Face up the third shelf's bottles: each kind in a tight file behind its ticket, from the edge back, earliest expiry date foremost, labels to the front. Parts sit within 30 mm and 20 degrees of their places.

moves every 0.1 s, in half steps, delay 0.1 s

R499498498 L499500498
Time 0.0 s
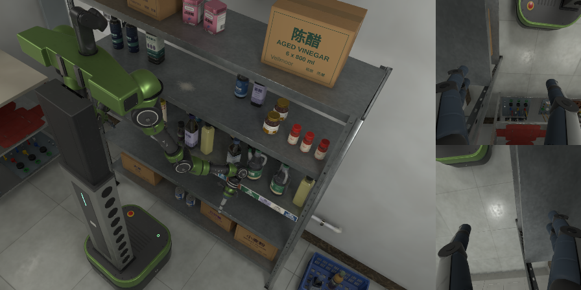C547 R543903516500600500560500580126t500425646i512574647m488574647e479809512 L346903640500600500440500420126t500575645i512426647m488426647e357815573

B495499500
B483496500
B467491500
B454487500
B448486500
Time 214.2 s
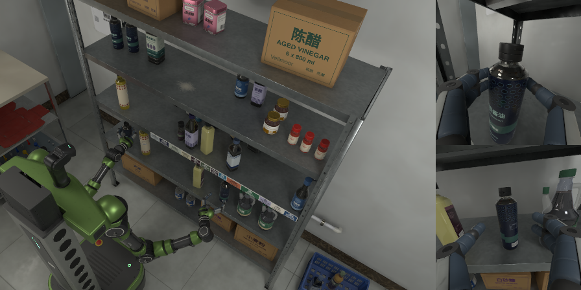C547 R529919532554500584584500446079t500451646i512547646m488547647e433940457 L378916661488500599599501512054t500534645i512464646m488464646e326941532

L498518511
L498510504
L497504499
L499500498
L499502498t500479495i500518496m500519496
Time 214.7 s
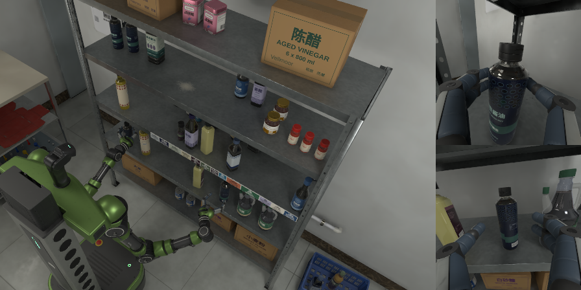C547 R529919532554500584584500446079t500451646i512547646m488547647e433940457 L377919664488500599599500512054t500534645i512464646m488464646e326941533

Lt500493499i500506499m500506499
Lt500501500i500499500m500499500
Lt500502500i500498500m500498500
Lt500503500i500497500m500497500
Lt500504500i500497500m500497500
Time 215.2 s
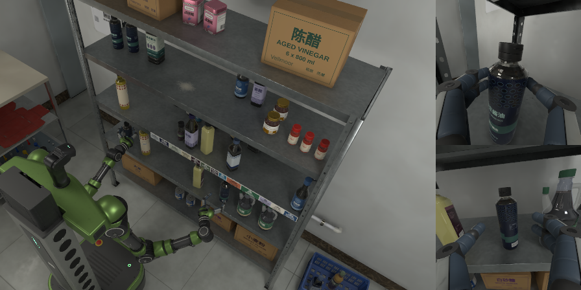C547 R529919531554500584584500446079t500451646i512547646m488547647e433940457 L377919663488500599599500512058t500536645i512461646m488461646e326941533

Lt500511500i500490500m500490500
Li500490500
Li500495500m500495500
hold
Lt500502501
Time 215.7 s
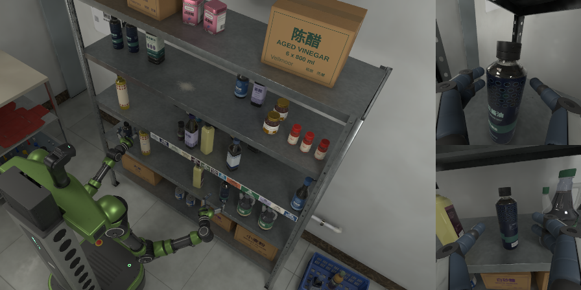C547 R529919532554500584584500446079t500451646i512547646m488547647e433940457 L377920663488500599599501512078t500546645i512451647m488452646e326941533

Li500501500
Li500501500
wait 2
R487490506 L499498491
R472480516498500501500 L501498480
R446464530497500502500 L502498463
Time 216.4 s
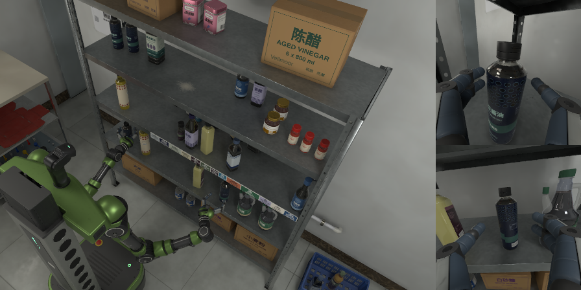C547 R529919532554500584584500446079t500451646i512547646m488547647e433940457 L377920663488500599599501512079t500549646i512453646m488452646e326941532

R426448544497500502500 L504498447
R407436556495498503500 L505496435
R398430559495498503500 L508498428
R394428561495498503500 L510498424
R394428561495498503500 L509498422
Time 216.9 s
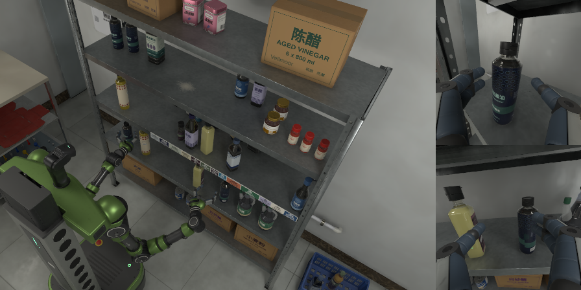C547 R514909541554504584584500446079t500451646i512547646m488547647e425942458 L379919652488500599599500512079t500549646i512453646m488452646e323943525

R396428563495498503500 L506498422
R396428563495498503500 L506498422
R394428561495498503500 L509498422
R396426560495498503500 L509498422
R396428560495498503500 L508498428501498497500
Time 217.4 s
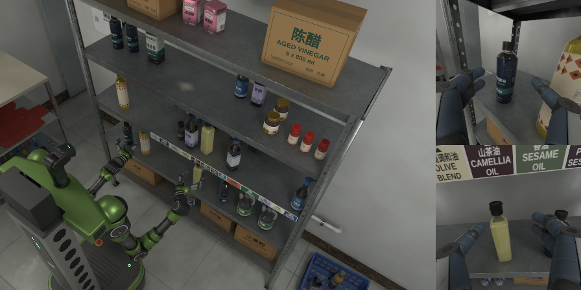C547 R492894555553509584585500447079t500451646i512547646m488547647e421943461 L381919636488500599599501512079t500549646i512453646m488452646e317944515

R396428560495498503500 L507498434
R396428563495498503500 L504498447
R396428563493498504500 L504498462500500500500
R396428563493498504500
R394428561495498503500
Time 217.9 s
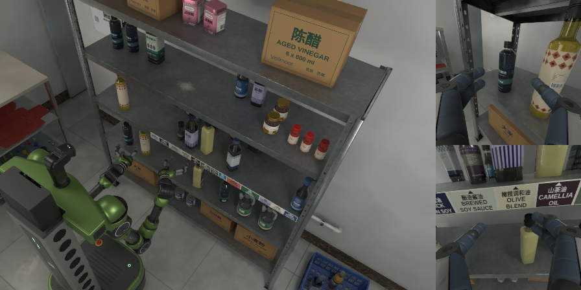C547 R470879568552514584585500448079t500451646i512547646m488547647e424940472 L382919623488500599599499512079t500549646i512453646m488452646e312944509

R396430560495498503500
R396428560495498503500 L499498498
R396428560495498503500
R394428561493498504500
R394428561493498504500
